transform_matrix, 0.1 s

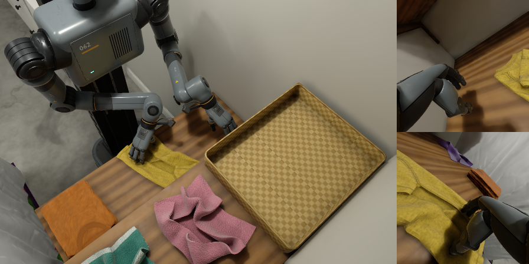R 305 -33 799, 1 -1 -100, 34 -94 2, 83, tips 17 -4 124, 28 96 125, 6 97 124, -17 97 121. L 467 228 904, 13 3 -99, -96 -24 -13, 46, tips 17 -16 124, 26 -78 125, 6 -78 124, -15 -78 121. Base. Camera 875 -259 2010, -37 33 -87, 64 77 2
right matrix: 0.939 0.345 0.011 0.305 0.345 -0.939 -0.013 -0.033 0.006 0.016 -1.000 0.799; gripper: 0.083; thumb: 0.017 -0.004 0.124; index: 0.028 0.096 0.125; middle: 0.006 0.097 0.124; ring: -0.017 0.097 0.121
left matrix: 0.244 -0.961 0.128 0.467 -0.970 -0.242 0.031 0.228 0.001 -0.132 -0.991 0.904; gripper: 0.046; thumb: 0.017 -0.016 0.124; index: 0.026 -0.078 0.125; middle: 0.006 -0.078 0.124; ring: -0.015 -0.078 0.121
base: 0.000 0.000 0.000

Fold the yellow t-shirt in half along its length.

right matrix: 0.939 0.343 0.008 0.304 0.344 -0.939 -0.016 -0.033 0.001 0.018 -1.000 0.796; gripper: 0.084; thumb: 0.017 -0.004 0.123; index: 0.028 0.097 0.124; middle: 0.006 0.095 0.125
left matrix: 0.244 -0.961 0.128 0.467 -0.970 -0.242 0.031 0.228 0.001 -0.131 -0.991 0.904; index: 0.027 -0.077 0.124
